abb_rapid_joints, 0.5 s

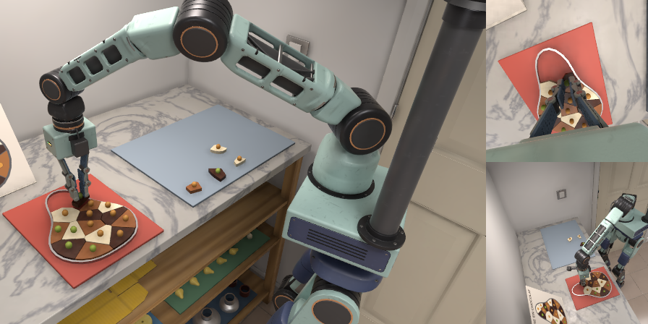R joints -34 57 -25 73 26 55 24, 607 206 56, 1 1 -100, -34 -94 -1, 12. Torso joints 425. Base. Camera -31 780 719, 29 -77 -56, -90 -42 10
MoveAbsJ [-33.7,56.8,-24.7,73.3,25.8,54.8,24.2], vmax, fine, tool0;
g_MoveTo 12.4;
Set_torso [424.9];
Set_base [0.0,0.0,0.0];

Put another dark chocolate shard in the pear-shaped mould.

MoveAbsJ [-34.1,57.3,-24.9,73.6,25.8,54.0,25.2], vmax, fine, tool0;
g_MoveTo 0.0;
